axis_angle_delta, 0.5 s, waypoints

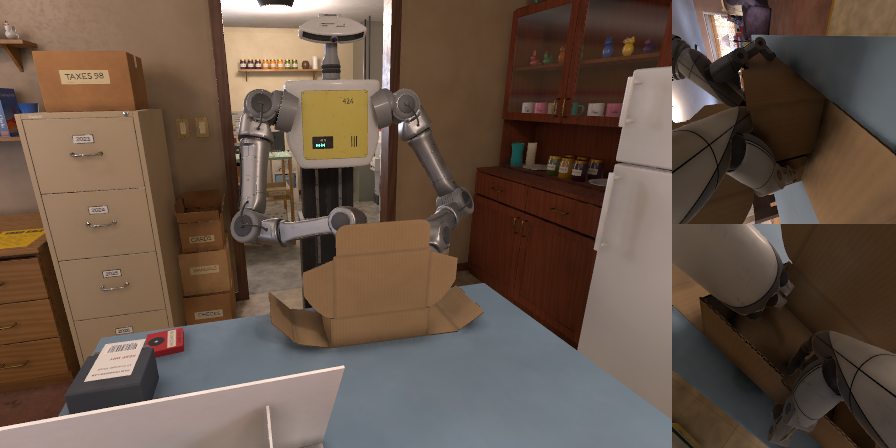R 515 -16 14, -27 -5 -96, 95 17 -27, 28, tips 15 21 122, 16 83 123, 7 47 80, -11 44 71. L 603 112 34, 79 4 -61, -3 100 2, 0, tips 17 -39 134, 24 -52 135, 6 -52 134, -12 -53 131. Base. Camera 1403 -227 542, -94 16 -31, 18 98 -2

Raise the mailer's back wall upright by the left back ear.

right position: -0.1 -0.2 -1.3; rotation: -0.32 0.94 -0.09 2.2; gripper: 3.5; thumb: 0.0 0.1 -0.1; index: -0.2 1.4 0.4; middle: 0.0 0.0 0.0; ring: 0.0 0.0 0.0
left position: 0.7 0.3 -1.6; rotation: -0.11 0.76 0.64 1.0; thumb: 0.2 -2.1 -0.7; index: -0.2 1.0 -0.4; middle: 0.0 0.4 -0.2; ring: 0.0 0.3 -0.1
base: 0.0 0.0 0.0
